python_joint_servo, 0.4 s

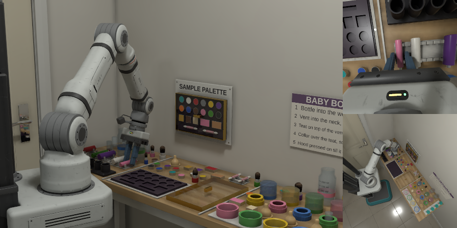R joints -40 46 97 9 56 -163, 423 345 24, -32 -10 -94, -29 96 0, 27. Torso joints 527. Base. Camera -371 -1378 613, 48 85 -21, 87 -50 0
arm.servo_j([-0.701, 0.807, 1.686, 0.162, 0.973, -2.844])
arm.gripper.move(0.027)
torso.move(0.527)
base.move(0.000, 0.000, 0.000)

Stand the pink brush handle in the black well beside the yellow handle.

arm.servo_j([-0.701, 0.808, 1.683, 0.159, 0.977, -2.841])
arm.gripper.move(0.000)
